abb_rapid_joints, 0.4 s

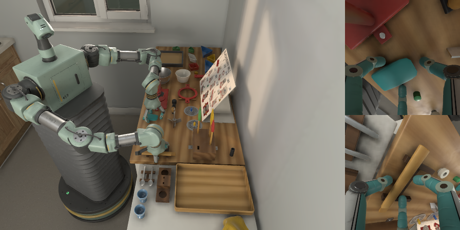R joints 76 4 -76 48 -119 101 74, 585 39 26, -17 34 -93, -42 83 37, 46, tips 0 -30 146, 27 16 146, -27 16 147. L joints 70 54 -80 120 112 -110 -58, 413 258 15, 0 0 -100, 93 38 0, 74, tips 0 45 147, 39 -23 146, -39 -22 146. Torso joints 372. Base. Camera 1027 -569 959, -37 64 -67, 87 50 0
T_ROB_R: MoveAbsJ [76.2,3.5,-76.1,48.3,-119.2,101.1,73.6], vmax, fine, tool0;
T_ROB_R: g_MoveTo 46.3;
T_ROB_R: Set_thumb [0.0,-30.5,146.3];
T_ROB_R: Set_index [27.3,15.9,146.3];
T_ROB_R: Set_middle [-27.2,15.7,146.8];
T_ROB_L: MoveAbsJ [69.6,54.3,-79.8,120.0,112.0,-109.9,-57.8], vmax, fine, tool0;
T_ROB_L: g_MoveTo 74.2;
T_ROB_L: Set_thumb [0.0,45.1,147.1];
T_ROB_L: Set_index [39.4,-22.5,146.5];
T_ROB_L: Set_middle [-38.7,-22.4,146.3];
Set_torso [371.8];
Set_base [0.0,0.0,0.0];

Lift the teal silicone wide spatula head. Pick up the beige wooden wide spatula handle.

T_ROB_R: MoveAbsJ [76.1,3.4,-76.1,48.0,-119.1,101.1,73.4], vmax, fine, tool0;
T_ROB_R: g_MoveTo 30.6;
T_ROB_R: Set_thumb [0.0,-24.4,144.2];
T_ROB_R: Set_index [19.3,11.3,143.8];
T_ROB_R: Set_middle [-18.2,10.7,143.7];
T_ROB_L: MoveAbsJ [69.2,54.3,-79.7,120.0,111.4,-109.6,-57.9], vmax, fine, tool0;
T_ROB_L: g_MoveTo 64.6;
T_ROB_L: Set_thumb [0.0,36.5,146.1];
T_ROB_L: Set_index [32.3,-18.8,146.4];
T_ROB_L: Set_middle [-32.4,-18.8,146.2];
Set_base [0.0,0.1,0.0];
